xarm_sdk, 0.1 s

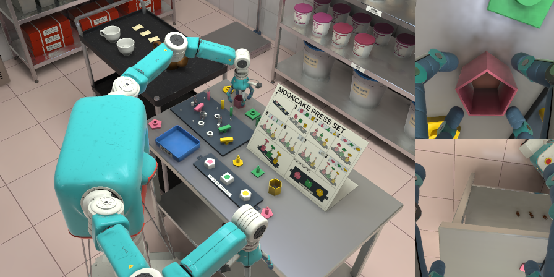R 431 -391 214, 0 0 -100, 0 100 0, 126, tips 0 -73 123, 72 0 123, 0 72 123, -72 0 123. L 507 544 38, 0 -1 -100, 21 -98 1, 68, tips 0 41 123, 40 0 123, 0 -40 123, -40 0 123. Base. Camera 313 -1009 1339, 2 71 -71, 100 -4 -1
right.set_servo_cartesian([431.1, -391.2, 213.7, 180.0, -0.1, -180.0])
right.set_gripper_position(850)
right.move_thumb(0.0, -72.6, 123.2)
right.move_index(72.4, 0.0, 123.3)
right.move_middle(0.0, 72.4, 123.3)
right.move_ring(-72.4, 0.0, 123.3)
left.set_servo_cartesian([507.5, 544.2, 38.1, 179.6, -0.2, 12.3])
left.set_gripper_position(455)
left.move_thumb(0.0, 40.6, 123.3)
left.move_index(40.3, 0.0, 123.1)
left.move_middle(0.0, -40.3, 123.2)
left.move_ring(-40.3, 0.0, 123.1)
base.move(0.0, 0.0, 0.0)

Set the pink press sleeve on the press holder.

right.set_servo_cartesian([431.0, -391.2, 213.8, 180.0, -0.1, -180.0])
right.move_thumb(0.0, -72.5, 123.2)
right.move_index(72.3, 0.0, 123.3)
left.set_servo_cartesian([507.2, 544.1, 34.4, 179.6, -0.3, 12.3])
left.set_gripper_position(457)
left.move_index(41.3, 0.0, 122.8)
left.move_middle(0.0, -41.3, 122.8)
left.move_ring(-41.3, 0.0, 122.8)
